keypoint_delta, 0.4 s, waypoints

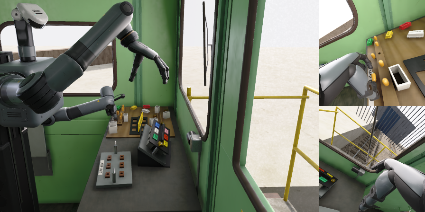R -37 210 947, 0 100 0, 100 0 -6, 96, tips 17 -13 122, 29 106 123, 6 107 125, -18 107 121. L -277 620 1628, 20 98 2, 32 -5 -95, 23, tips 17 -19 107, 26 -74 109, 6 -43 75, -13 -40 67. Base. Camera 639, 0 31 95, 100 -1 0

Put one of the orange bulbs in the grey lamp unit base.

R500500500 L501514500502499496499499505t500500500i500500500m500500500r500500501
